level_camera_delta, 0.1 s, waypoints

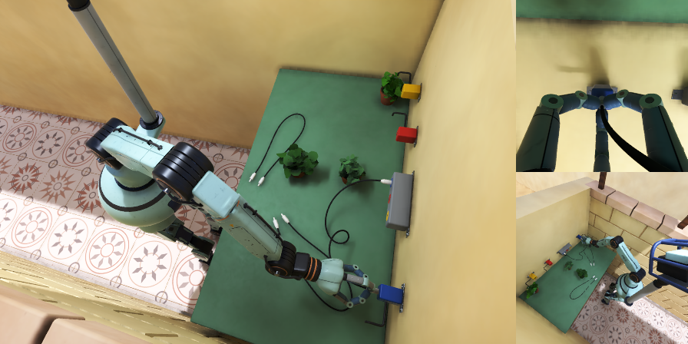R 168 894 113, 91 29 -29, 39 -45 80, 8, tips 0 -12 133, 11 5 133, -11 6 132. Base. Camera 1043, -13 87 48, 99 15 0

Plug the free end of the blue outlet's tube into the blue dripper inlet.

R491499502500503509512t500492500i507504500m493504500 B500500500
